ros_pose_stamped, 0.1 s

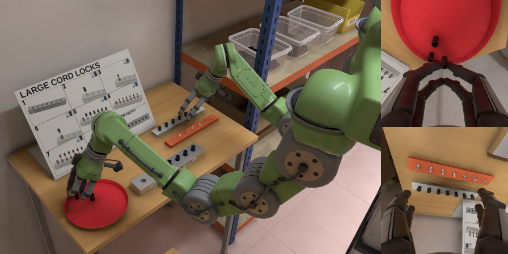R 592 -186 105, 39 2 -92, -6 100 0, 126, tips 18 -74 147, 18 74 147, -18 74 147, -18 -74 147. L 642 343 77, 30 33 -89, -74 67 0, 8, tips 18 12 146, 18 -13 146, -18 -6 146, -18 5 146. Base. Camera -24 780 943, 42 -64 -64, -81 -58 4
right_pose: {position: {x: 0.5916, y: -0.1861, z: 0.1054}, orientation: {x: -0.028, y: 0.980, z: 0.004, w: 0.198}}
right_gripper: {position: 0.1261}
right_thumb: {thumb_x: 0.0184, thumb_y: -0.0738, thumb_z: 0.1467}
right_index: {index_x: 0.0184, index_y: 0.0736, index_z: 0.1467}
right_middle: {middle_x: -0.0184, middle_y: 0.0736, middle_z: 0.1467}
right_ring: {ring_x: -0.0184, ring_y: -0.0737, ring_z: 0.1467}
left_pose: {position: {x: 0.6423, y: 0.3426, z: 0.0768}, orientation: {x: -0.395, y: 0.889, z: 0.093, w: 0.213}}
left_gripper: {position: 0.0083}
left_thumb: {thumb_x: 0.0184, thumb_y: 0.0116, thumb_z: 0.1464}
left_index: {index_x: 0.0184, index_y: -0.0126, index_z: 0.1462}
left_middle: {middle_x: -0.0184, middle_y: -0.0057, middle_z: 0.1457}
left_ring: {ring_x: -0.0184, ring_y: 0.0051, ring_z: 0.1461}
base: {forward: 0.0000, left: 0.0000, turn_left: 0.000}

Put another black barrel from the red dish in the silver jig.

right_pose: {position: {x: 0.5916, y: -0.1864, z: 0.1053}, orientation: {x: -0.028, y: 0.980, z: 0.005, w: 0.198}}
left_pose: {position: {x: 0.6252, y: 0.3009, z: 0.0928}, orientation: {x: -0.376, y: 0.897, z: 0.088, w: 0.214}}
left_gripper: {position: 0.0000}
left_thumb: {thumb_x: 0.0183, thumb_y: 0.0004, thumb_z: 0.1417}
left_index: {index_x: 0.0184, index_y: 0.0039, index_z: 0.1394}
left_middle: {middle_x: -0.0184, middle_y: 0.0091, middle_z: 0.1380}
left_ring: {ring_x: -0.0184, ring_y: -0.0106, ring_z: 0.1381}
base: {forward: -0.0001, left: -0.0001, turn_left: 0.000}
